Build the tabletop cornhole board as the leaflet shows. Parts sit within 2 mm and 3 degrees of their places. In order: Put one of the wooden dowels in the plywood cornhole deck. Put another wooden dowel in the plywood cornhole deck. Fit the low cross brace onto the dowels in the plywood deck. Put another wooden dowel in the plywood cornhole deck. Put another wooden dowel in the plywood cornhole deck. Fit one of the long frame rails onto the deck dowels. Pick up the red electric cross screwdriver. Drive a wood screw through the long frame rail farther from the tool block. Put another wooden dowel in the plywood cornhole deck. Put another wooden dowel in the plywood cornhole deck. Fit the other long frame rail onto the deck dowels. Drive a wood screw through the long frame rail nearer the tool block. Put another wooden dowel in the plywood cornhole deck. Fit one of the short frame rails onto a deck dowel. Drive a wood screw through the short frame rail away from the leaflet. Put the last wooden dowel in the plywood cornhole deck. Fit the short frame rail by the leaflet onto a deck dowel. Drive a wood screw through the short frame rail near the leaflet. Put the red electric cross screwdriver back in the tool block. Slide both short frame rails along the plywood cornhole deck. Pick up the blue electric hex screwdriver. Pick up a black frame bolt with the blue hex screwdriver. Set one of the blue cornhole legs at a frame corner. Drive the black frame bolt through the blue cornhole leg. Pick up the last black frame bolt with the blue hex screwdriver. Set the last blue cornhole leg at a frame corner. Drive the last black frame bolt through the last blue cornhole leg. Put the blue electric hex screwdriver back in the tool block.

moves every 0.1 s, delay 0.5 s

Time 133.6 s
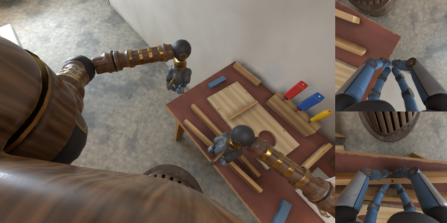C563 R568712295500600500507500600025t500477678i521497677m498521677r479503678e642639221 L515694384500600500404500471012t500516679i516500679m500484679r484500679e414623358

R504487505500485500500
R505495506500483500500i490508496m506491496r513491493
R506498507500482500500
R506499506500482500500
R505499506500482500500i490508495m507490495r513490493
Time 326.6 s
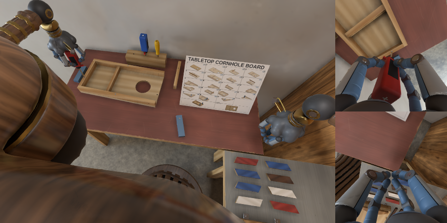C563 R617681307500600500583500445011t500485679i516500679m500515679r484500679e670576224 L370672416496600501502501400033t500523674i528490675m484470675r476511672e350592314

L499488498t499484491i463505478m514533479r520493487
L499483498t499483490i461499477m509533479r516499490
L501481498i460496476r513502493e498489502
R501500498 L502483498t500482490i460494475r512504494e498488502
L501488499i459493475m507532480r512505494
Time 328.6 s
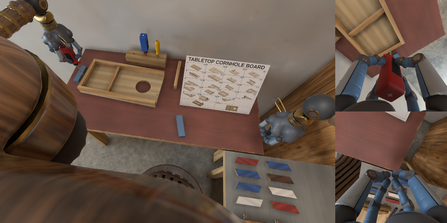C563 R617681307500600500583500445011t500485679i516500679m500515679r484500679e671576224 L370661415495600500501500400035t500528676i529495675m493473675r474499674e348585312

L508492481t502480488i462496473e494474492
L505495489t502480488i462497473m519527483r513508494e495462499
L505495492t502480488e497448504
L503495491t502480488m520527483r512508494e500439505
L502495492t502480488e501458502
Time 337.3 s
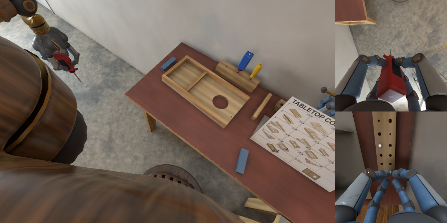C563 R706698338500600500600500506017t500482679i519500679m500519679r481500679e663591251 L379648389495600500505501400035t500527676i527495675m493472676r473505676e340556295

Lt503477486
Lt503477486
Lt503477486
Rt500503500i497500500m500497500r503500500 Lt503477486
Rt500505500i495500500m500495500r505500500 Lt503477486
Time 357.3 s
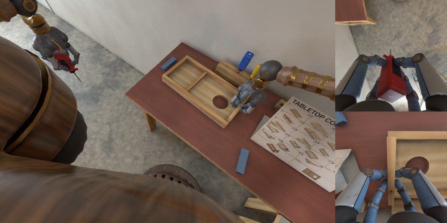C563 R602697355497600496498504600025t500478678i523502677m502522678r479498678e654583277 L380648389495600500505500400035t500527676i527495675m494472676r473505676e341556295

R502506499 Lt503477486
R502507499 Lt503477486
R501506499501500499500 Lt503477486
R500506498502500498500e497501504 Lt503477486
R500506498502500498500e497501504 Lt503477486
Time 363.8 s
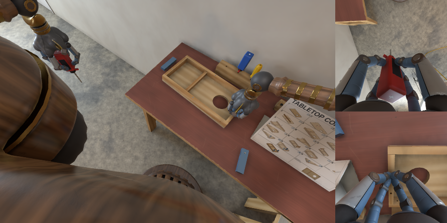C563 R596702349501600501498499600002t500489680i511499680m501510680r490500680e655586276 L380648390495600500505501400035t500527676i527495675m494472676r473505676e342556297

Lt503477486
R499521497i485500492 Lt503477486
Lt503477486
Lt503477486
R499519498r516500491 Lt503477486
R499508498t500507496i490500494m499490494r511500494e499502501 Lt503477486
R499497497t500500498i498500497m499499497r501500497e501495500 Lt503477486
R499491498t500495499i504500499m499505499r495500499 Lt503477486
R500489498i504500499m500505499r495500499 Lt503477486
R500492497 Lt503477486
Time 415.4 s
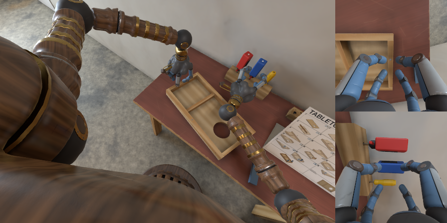C563 R617676390564502576555429456079t500450679i549500679m500549679r451500678e606663238 L518696401500600500402500520042t500531679i531500679m500469679r469500679e425583377

hold
R507500507500499500500
R514499514
R516499516
R514500516
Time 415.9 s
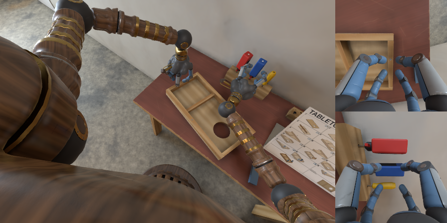C563 R618676393565500576554429454079t500450679i549500679m500549679r451500678e606662241 L518696401500600500402500520042t500531679i531500679m500469679r469500679e425583377

R512499514e509490517
R510499511
R506499506
R502499501
hold
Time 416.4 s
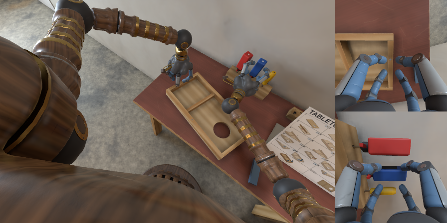C563 R625676400564500577554429455079t500450679i549500679m500549679r451500678e608660247 L518696401500600500402500520042t500531679i531500679m500469679r469500679e425583377

hold
hold
hold
hold
hold
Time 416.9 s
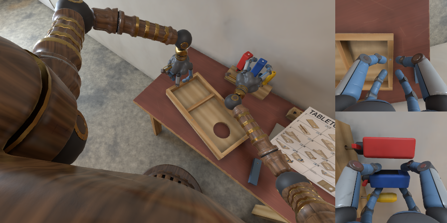C563 R628676404564500577554429455079t500450679i549500679m500549679r451500678e611657250 L518696401500600500402500520042t500531679i531500679m500469679r469500679e425583377

R500499498
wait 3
Rt500505500i496500500m500496500r504500500
hold
Ri496500500m500496500
Rt500504500i496500500m500496500r504500500
Rt500504500i496500500m500496500
Rt500504500i496500500m500496500r504500500
Rt500499500i496500500m500496500r504500500
Rt500499500i495500500m500496500
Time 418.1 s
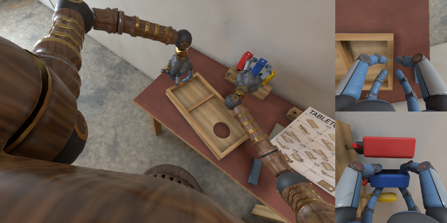C563 R628676404564500577555429455071t500455679i546500679m500546679r454500678e610658250 L518696401500600500402500520042t500531679i531500679m500469679r469500679e425583377

Rt500505498i494500498m500494498r505500498
Rt500517494i479500491m500479491r520500492
Rt500526488i465500482m500466482r534500483
Rt500527487i462501479m501462479r537500480
Ri466502482m503464481r536499481
R501499498
Ri468504483r535497482
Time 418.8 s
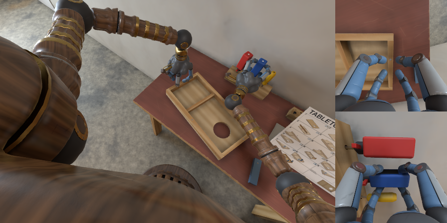C563 R628676404564500577555429455063t500458678i541500679m499541679r459500678e611658250 L518696401500600500402500520042t500531679i531500679m500469679r469500679e425583377

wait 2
Lt500504501i506500503m500496501r494500502
Ri468505483m505465482r534496482 Lt500523506i525500507m500477506r475500507
Lt500546507i575501502m500449507r425500502
Lt500560501i596501485m500434500r404500486
Ri468506483 Lt500553495i586500472m500443494r414500472
Lt500534493
Ri468507483m506465482r535495482 Lt500518495i521500485r480500485
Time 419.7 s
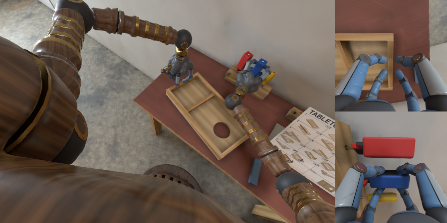C563 R628676404564500577555430455056t500462677i536498677m497537677r462501677e611658250 L518696401500600500402500520046t500533680i534499680m500467679r466500680e425583377

Li507500494m500495498r492500493
hold
Lt500499500i501500499r497500497
R500493498i468508483r535494481 Lt500490500m500505500
R500482498 Lt500486500m500511500
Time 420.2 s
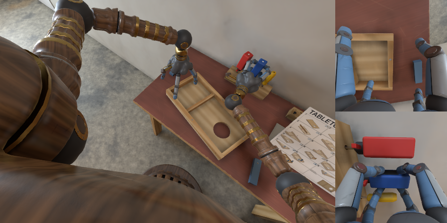C563 R628676404564500577555430455056t500462677i536498677m497537677r462501677e611658250 L518696401500600500402500520193t500606680i641500662m500393680r360500663e425583377

R500472499 Lt500488500m500512500
R500469499i468509483m508466482r535494481e508494502 Lt500492500m500511500
R500469498e510493503 Lt500495500m500511500
R500468499 Lt500496500m500511500
R501466494500502499500 Lt500495500m500511500
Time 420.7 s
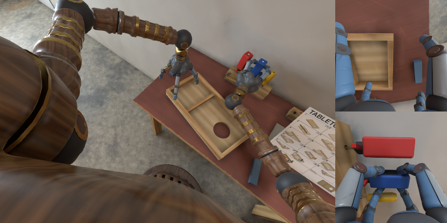C563 R628675403564500577555430455056t500461677i536498677m497537677r462501677e611658249 L518696401500600500402500520191t500605679i644500659m500394679r357500660e425583377

R501464485500505499500i469510483r535493481e502499500 Lt500493500m500511500
R502465473501509500500e497502498 Lt500492500m500511500
R503469462501514500500e489507497 Lt500492500m500511500
R507475455500518500500e485510497 Lt500492500m500511500
R513480453500519499500t499525488i469511484m509465482r535492481e486509497 Lt500492500m500512500
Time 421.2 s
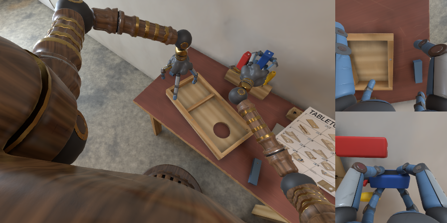C563 R628658403564500577554429455056t500462677i536498677m497537677r462501677e614656249 L518696401500600500402500520160t500592679i644500659m500412679r357500660e425583377

R520487457501520499500e488506500 Lt500492500m500512500
R525495465501520500500e491503506 Lt500492500m500512500
R531503472501519500500i469512483e495500509 Lt500492500m500512500
R538510475500520499500e499497510 Lt500489500m500513500
R542514476500520499500e502495512 Lt500488500m500513500
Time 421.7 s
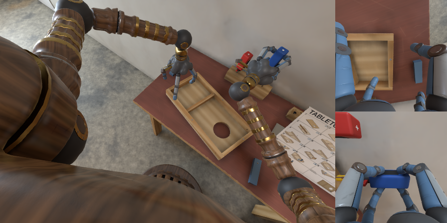C563 R631642384580501560543429444056t500462677i536498677m497538677r462501677e609660245 L518696401500600500402500520131t500580679i644500659m500429679r357500660e425583377

R544515477501519500500t499525488i469512483m510465481r535491481e505494512 Lt500488500m500513500
R545515477500518500500e507493513 Lt500488500m500513500
R545515477500518500500e508491515 Lt500487500m500512500
R543515478500518500500e509489518 Lt500487500m500506500
R540514481500518500500t499525487i469513483m511465481e503490522 Lt500487500m500505500
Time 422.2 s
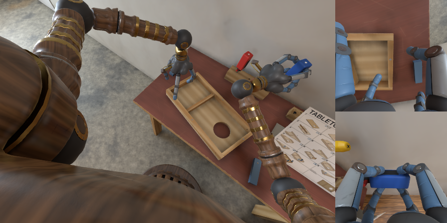C563 R648643366596501527520429433056t500462677i536499677m497538677r462501677e607660248 L518696401500600500402500520099t500566679i644500659m500447679r357500660e425583377

R531515485500514501500e496495519 Lt500487500
R517518490 Lt500497498i501500499m500508497r498500498
R507515494500501500500t499525488i469514483r535490480 Lt500498499i502500498m500501499r497500497
R502507496 Lt500497500r496500496
Lt500496501i503500497m500497501
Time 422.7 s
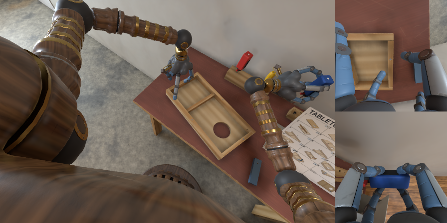C563 R673652353600500492495429430056t500462677i536499677m497538677r462501677e610656255 L518696401500600500402500520063t500546679i644500659m500463679r357500660e425583377

hold
Rt499525488i469515483m512465481r535489480
Li504500496
hold
hold
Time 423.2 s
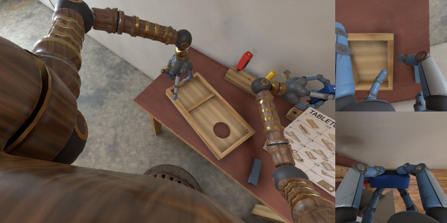C563 R680659349599500483488429431056t500462677i536499677m497538677r462501677e608657256 L518696401500600500402500520050t500536679i643500660m500466678r358500661e425583377

R500503499
R500508500500500501500t499525488i469516483m513465481
R499506499
hold
hold
Rt499525488m514465480r535488480
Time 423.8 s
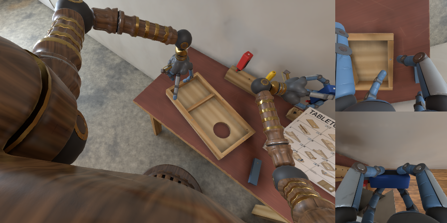C563 R680660349599501483489429431056t500462677i536499677m498538677r462501677e608657256 L518696401500600500402500520050t500535679i643500660m500465679r358500661e425583377

Rt499525488i469517483
R501499499t499525488
Rt499525488
R500501499t499525488
R500504499t499525488m515464480
R500504498t499525488
R499502498t499525488i469518483r535487480
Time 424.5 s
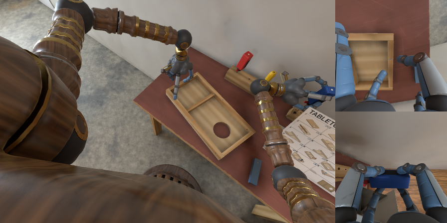C563 R680662349599502483490428431056t500462677i536499677m498538677r462501677e607657256 L518696401500600500402500520050t500535679i643500660m500465679r358500661e425583377

R499501499t499525488
R500501499t499525488m515465481
R500502499t499525488
R500503499t499525488
Rt498525488m515464480
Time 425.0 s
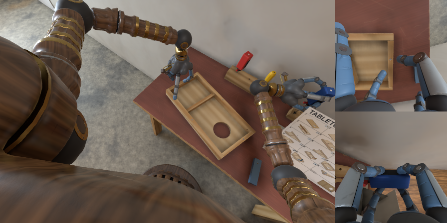C563 R680664349599502483489429431056t500462677i536499677m498538677r462501677e607657256 L518696401500600500402500520050t500535679i643500660m500465679r358500661e425583377

Rt498524488
Rt498524488i468518482m515464480r535485480
R499502498t498524488
Rt498524488
Rt498524488m516464479
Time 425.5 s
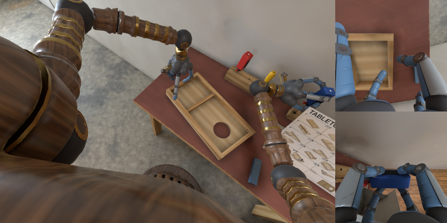C563 R681664349599501483489429431057t500463677i537500677m498539678r462502677e607657257 L518696401500600500402500520050t500535679i643500660m500465679r358500661e425583377

R500501499t498524488
Rt498524488
R499501499t498524488
Rt498524488
R498501498t498524488r535484479
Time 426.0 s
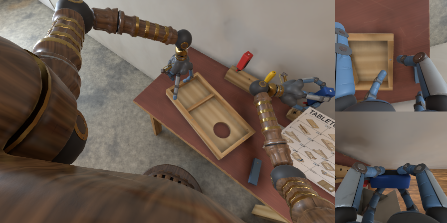C563 R681664349599501483489429431057t500463677i537500677m498539678r462502677e607657256 L518696401500600500402500520050t500535679i643500660m500465679r358500661e425583377

Rt498524488
R499501497t498524488
R500501497t498524488m517464479
R501501498t498524488r535484480
Rt498524488
